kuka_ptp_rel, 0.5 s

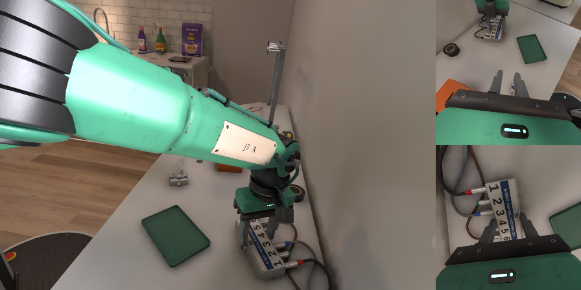R joints -41 110 15 92 106 -63 -65, 510 -603 31, 0 1 -100, -95 30 0, 54. L joints 72 -6 -75 80 85 -57 149, 500 -322 134, -12 -74 -67, -95 27 -14, 26. Torso joints 555. Camera 199 -855 443, 53 72 -46, 82 -56 7

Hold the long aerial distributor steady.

R: PTP_REL {A1 -0.17, A2 2.42, A3 0.40, A4 6.20, A5 -1.08, A6 1.65, A7 7.54}
R: GRIP(44.6)
